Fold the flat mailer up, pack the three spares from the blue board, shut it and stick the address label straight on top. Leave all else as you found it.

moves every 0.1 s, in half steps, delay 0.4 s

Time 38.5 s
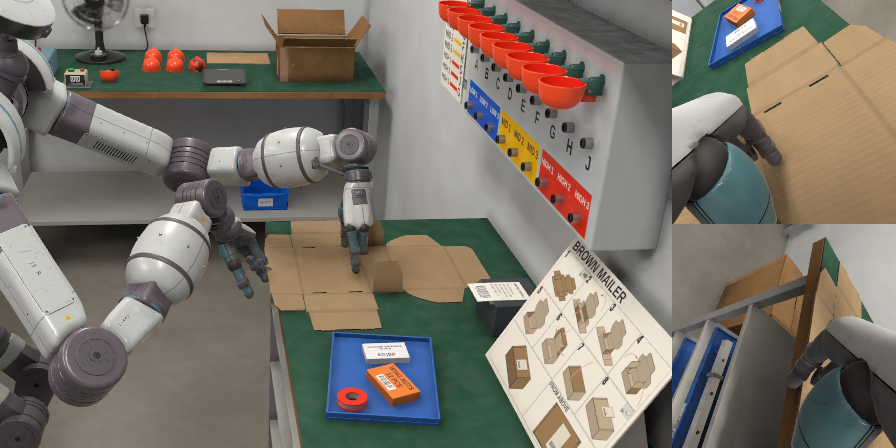C524 R468737687545586475524516596061t522502653i522612655m509555593e406723576 L523732720498599512478488597059t522497654i521389655m509446593e420703771

R562466506i496506498 Li502495500
R562476506i495505499
R562484506i496505499 Li502494500
R562494506
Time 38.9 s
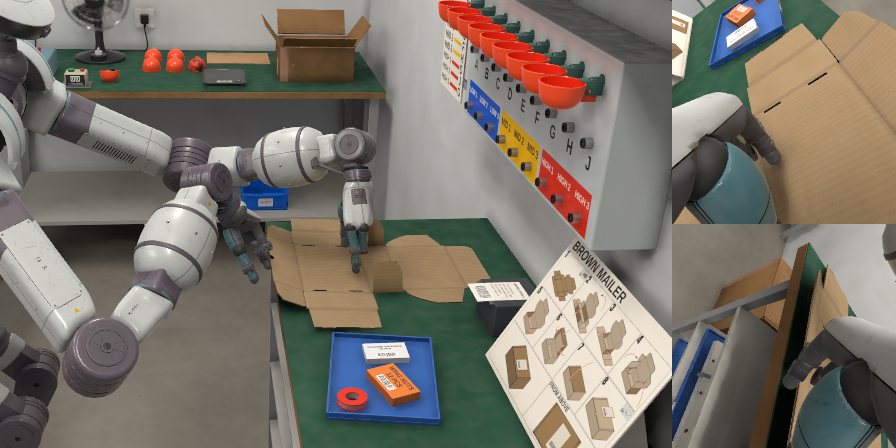C524 R472728688545586475522516596059t522502653i525609656m509555593e411719579 L523732720498599512478488597060t522497654i521388655m509446593e420703771

R563500508 Li501494499
R561508507
R556514508i498504499 Li501493499
R549524505
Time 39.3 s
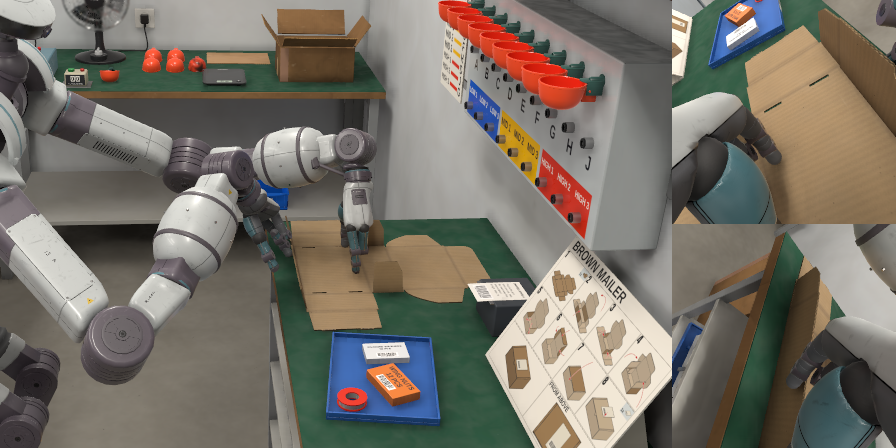C524 R483721689545586475523516596061t522502653i521612655m509555593e418715583 L523732720498599512478488597060t522497654i521388655m509446593e420703771

R541528504
R523528502
R512530497i499504499
R508536494
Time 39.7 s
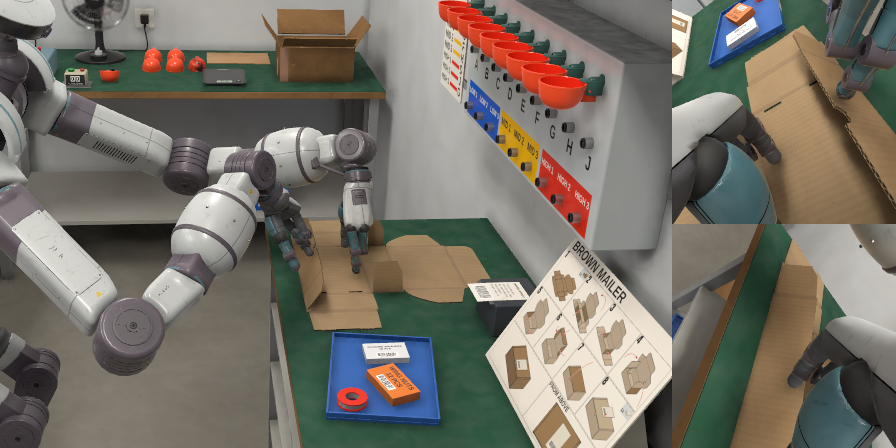C524 R494722691545586475523516596061t522502653i520614655m509555593e422714587 L523732720498599512478488597060t522497654i521388654m509446593e420703771

R508540494
Ri501506500
Li503494500
R508530497i502505500
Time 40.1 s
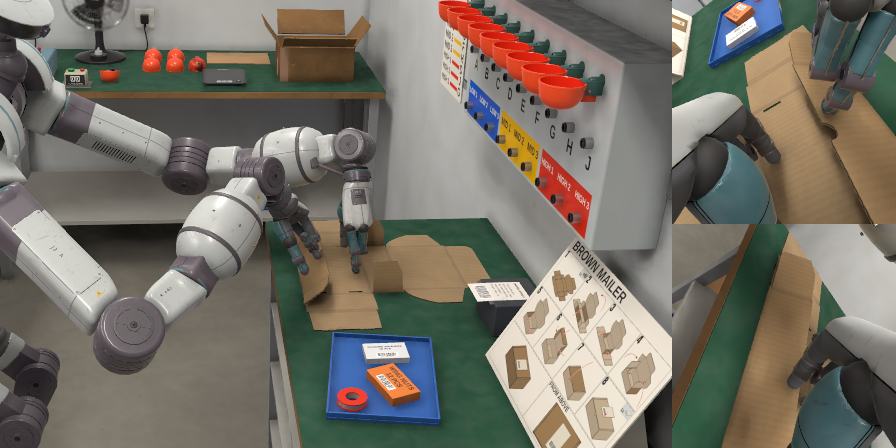C524 R498725692546586477522514596060t522502653i520612654m509555593e421715588 L522732720498599512477488597060t522497654i521387654m509446593e420703771

hold
Ri503505500
Li503493499
Ri504505501
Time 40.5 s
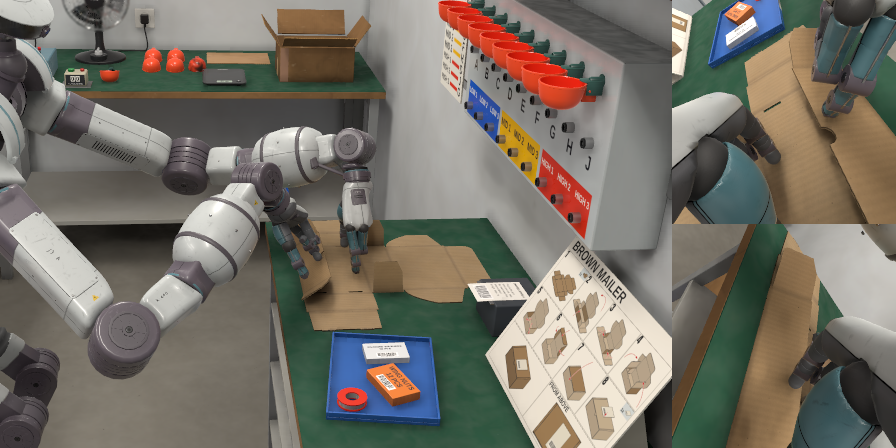C524 R498726692547586478523512597061t522502653i519613654m509555593e419716587 L522732720498599512477488597060t522497654i521387655m509446593e420703771

hold
Ri505506501
hold
Ri506506500
Li503493500
Ri507506499
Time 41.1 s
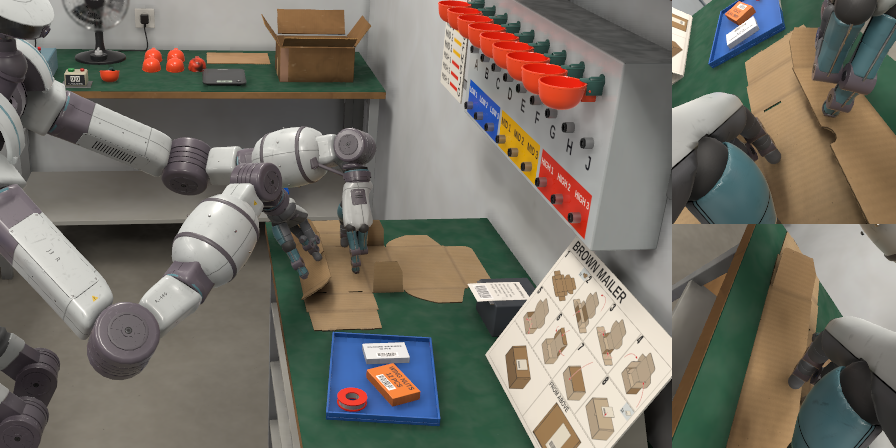C524 R498726692547585479523511597061t522502653i519612655m509555593e419716587 L522732720498599512477488597060t522497654i521387654m509446593e420703771

hold
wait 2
Ri505506500
hold
hold
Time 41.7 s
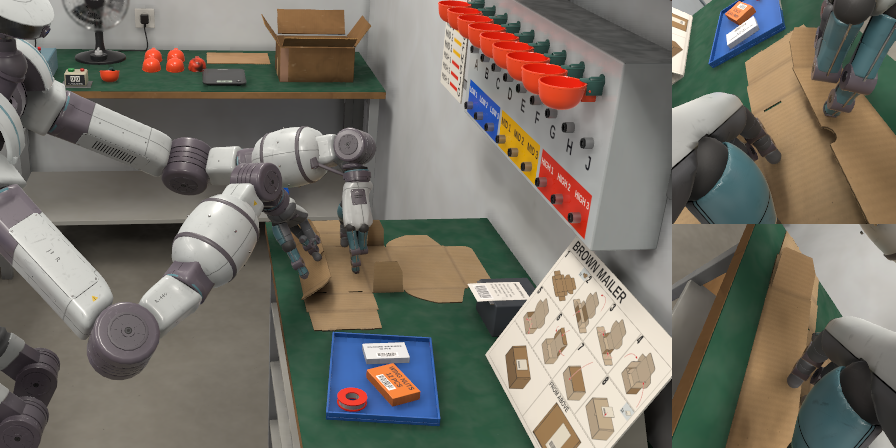C524 R498726692547585479524511597061t522502653i521613654m509555593e419716587 L522732720498599512477488597060t522497654i521387655m509446593e420703771

Ri503506500
Ri502505500
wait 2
R511526498i502505500
R513518498i501506500
R513506498
R505496497i500506500 Li503493499
R494486494e514482500
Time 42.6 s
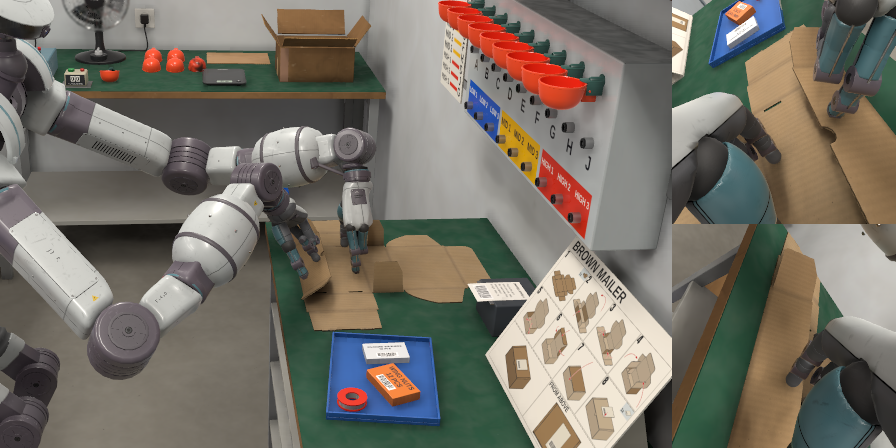C524 R498726692547586479523512597061t522502653i523613654m509555593e419716587 L522732720498599512477488597060t522497654i521387655m509446593e420703771

R479482495
R467482494i498503499
R459490494i498500500
R462498494i498499500
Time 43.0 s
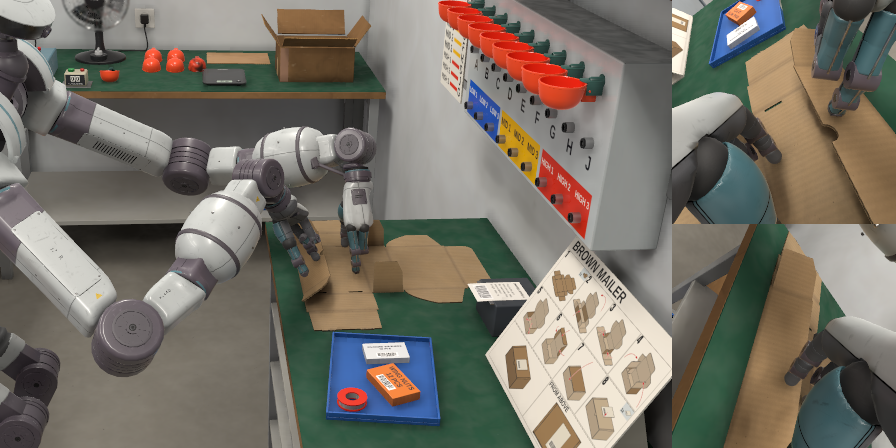C524 R497725692546586477523514596062t522502653i525615655m509555593e421715588 L523732720498599512477488597060t522497654i522387655m509446593e420703771

R468504495i498498500 Li501493500
R471506496i499497500
R475508495i499497500
R478508496i500497500
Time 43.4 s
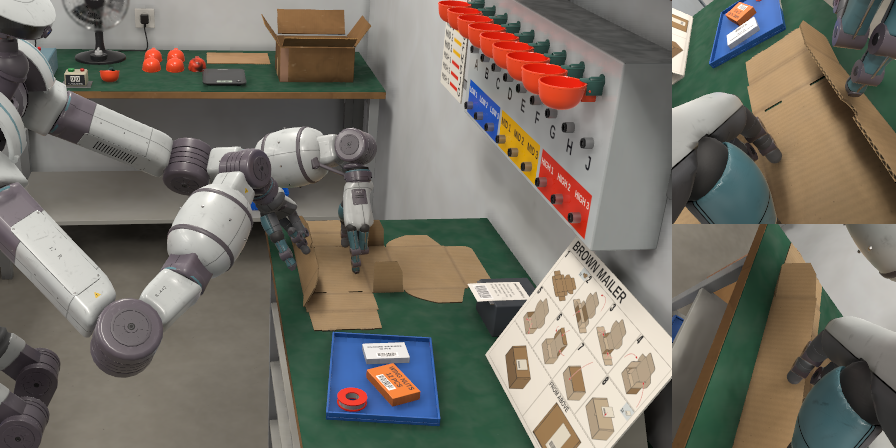C524 R490721690546585475524515596064t522502653i522618655m509555593e421713585 L523732720498599512477488597060t522497654i522387654m509446593e420703771

R481510496 Li501493499
R483510497i501499500
R492508498
Li500492499
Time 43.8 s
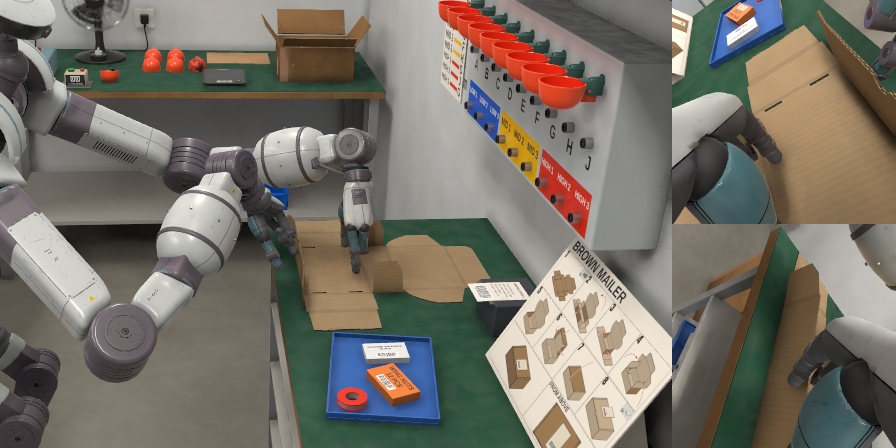C524 R483721689546585475524516596062t522502653i520614655m509555593e418715583 L523732720498599512477488597060t522497654i522387655m509446593e420703771

hold
Li500492498
hold
hold
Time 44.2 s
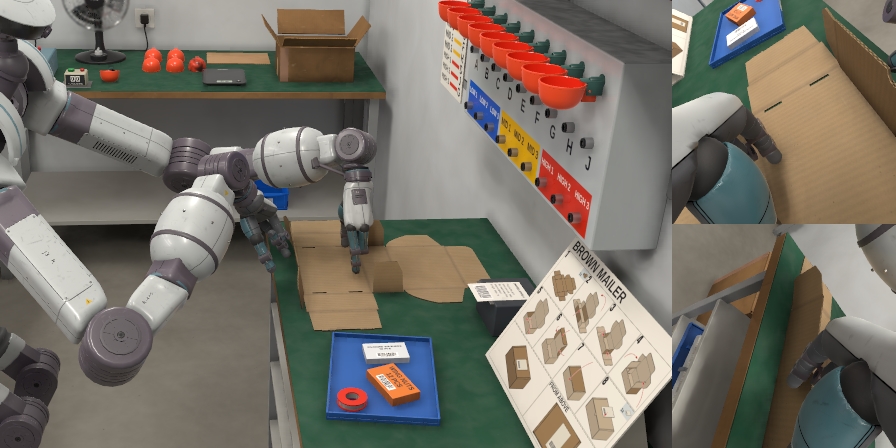C524 R480722689545585475524516596061t522502653i521613655m509555593e417716582 L523732720498599512478488597060t522497654i522387655m509446593e420703771

R504504499
R504506499
hold
R504504499
Li501492500
hold
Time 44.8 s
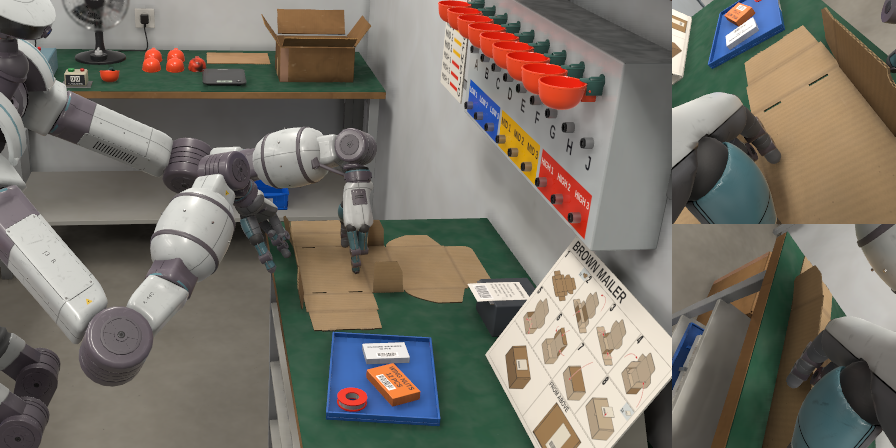C524 R480722689545585475524516596061t522502653i521613655m509555593e417716582 L523732720498599512478488597060t522497654i521387654m509446593e420703771

hold
R505504497
R515500497
R532496500
R545494506
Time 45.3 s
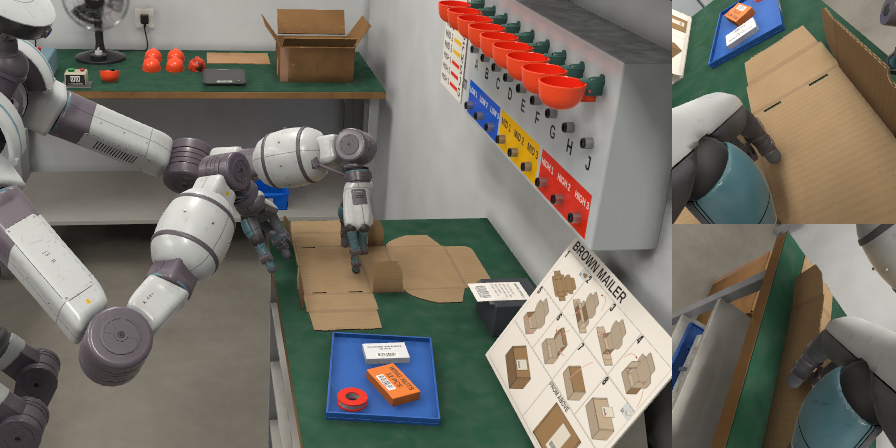C524 R481723689545585475524516596061t522502653i521613655m509555593e417716582 L523732720498599512478488597060t522497654i521387655m509446593e420703771

R553498507
R558504507
R557512505
R549520505
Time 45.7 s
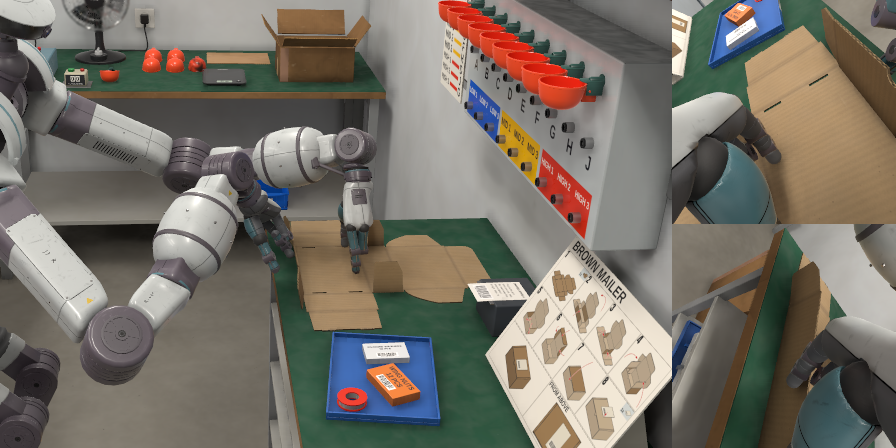C524 R484722689545585475524516596061t522502653i522613655m509555593e419715583 L523732720498599512478488597060t522497654i521387655m509446593e420703771

R544526504i499502499
R531528503
R516528499i498503499
R507532496
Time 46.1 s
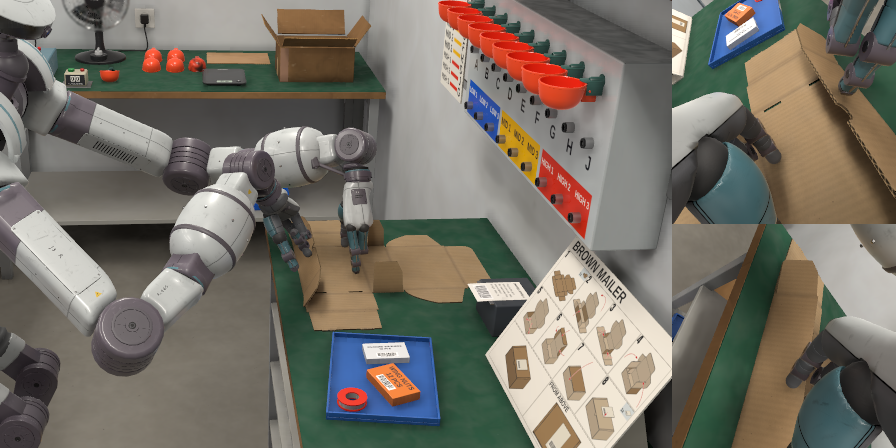C524 R494722690545586474524516596061t522502653i522612655m509555593e421713586 L523732720498599512478488597060t522497654i521387655m509446593e420703771

R504538495i498506500
R507538496i499507500
R508536494i501508500
Ri501509500
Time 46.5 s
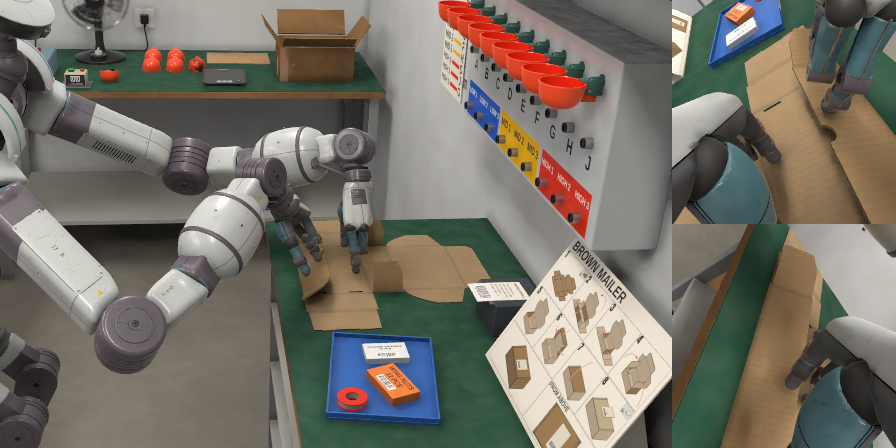C524 R499725692546586476523515596059t522502653i521610654m509555593e421714588 L522732720498599512477488597060t522497654i521387655m509446593e420703771

Ri502509500 Li503493499
Ri502510500
Ri503511499
hold
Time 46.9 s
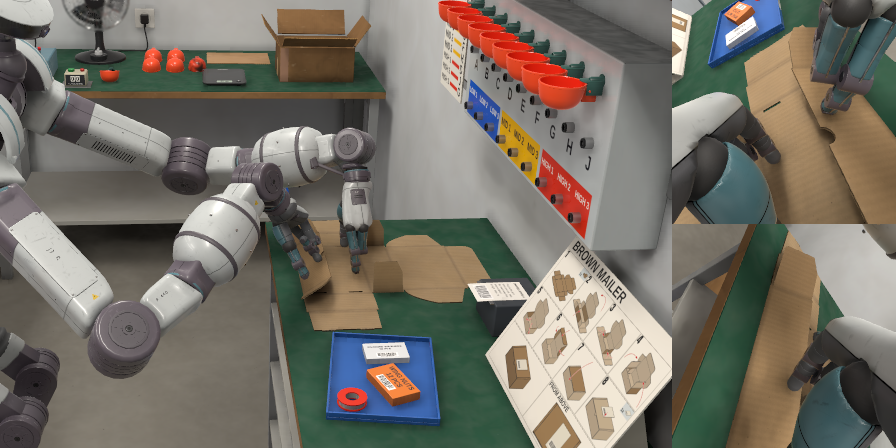C524 R498726691547586478523512597059t522502653i519610654m509555593e420715586 L522732720498599512477487597060t522497654i520387655m509446593e420703771

Ri504512499
Ri504512499
Ri505513499 Li503493499
hold
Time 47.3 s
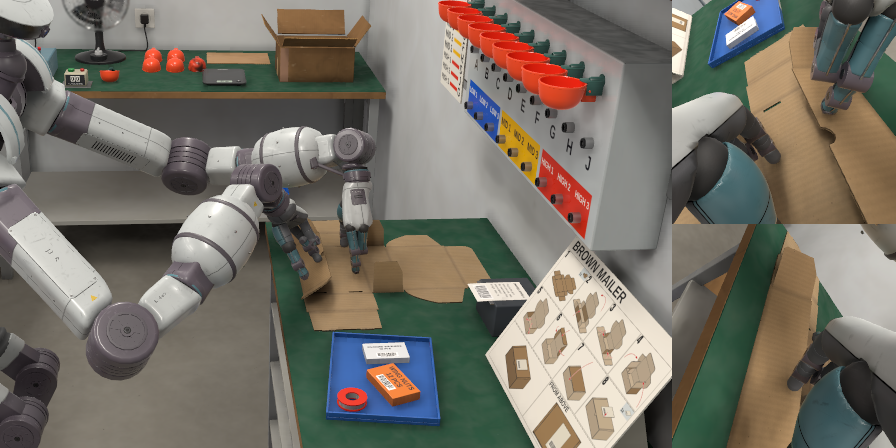C524 R498726691547586479523511597060t522502653i520610655m509555593e419716586 L522732720498599513477487597061t522497654i521386654m509446593e420703771

Ri506514499
Ri506514498
Ri506515498 Li503494500
hold
Ri506515498
hold
Ri506515498 Li503495500
Ri506516499
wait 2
Ri506516498
Ri506517497
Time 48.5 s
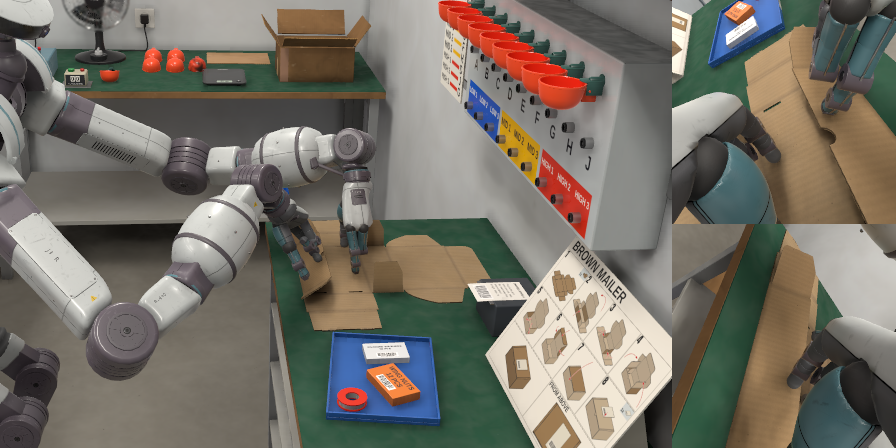C524 R498726691547585479523511597060t522502653i521612654m509555593e419716586 L522732720498599513477487597061t522497654i522386654m509446593e420703771

hold
R511530502
R512518504 Li502495501
R509506503i506517497
R499494503 Li502495500
R486488500i503512498
R471484496i499505499
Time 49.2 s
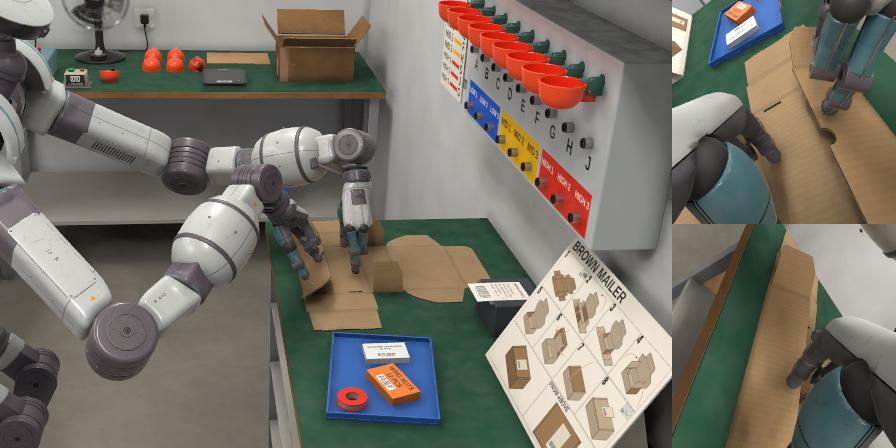C524 R498726691547585479524511597061t522502653i522612655m509555593e419716586 L522732720498599513477487596061t522497654i522386654m509446593e420703771

R462488494i498499500 Li501496499
R461494492i497494501
R464502493i497492502 Li500496499
R469504494i497491502
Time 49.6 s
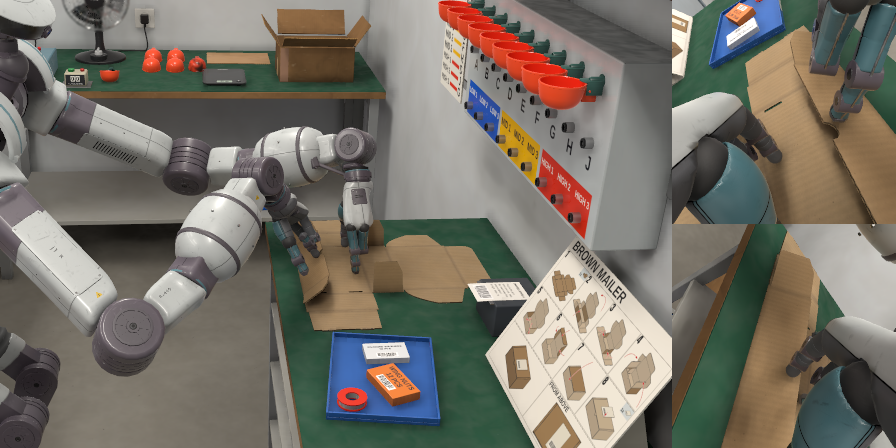C524 R496723691546586476523515596069t522502653i528628652m509555593e421714586 L523732720498599512478488597061t522497654i523386655m509446593e420703771

R473506496i499492502 Li500496499
R476508497i498493501
R479510497
R483510497
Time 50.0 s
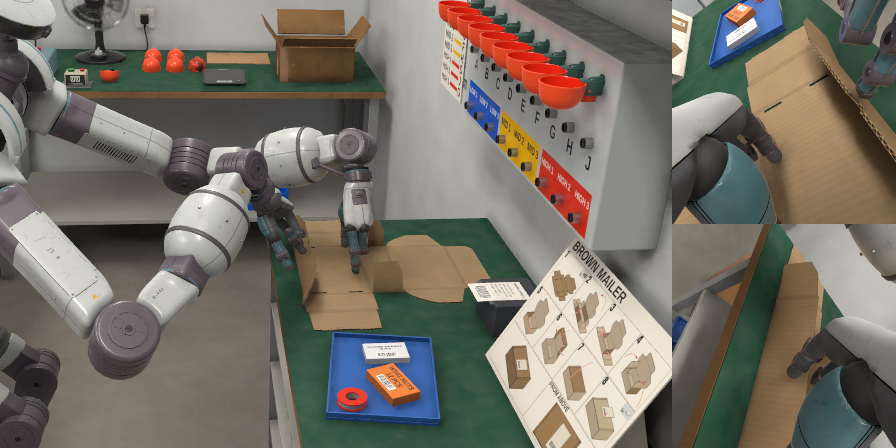C524 R488721689546585475524515596066t522502653i524622654m509555593e419715584 L523732720498599512478488597060t522497654i522387655m509446593e420703771

R489508498 Li500496500
R496506501
hold
hold
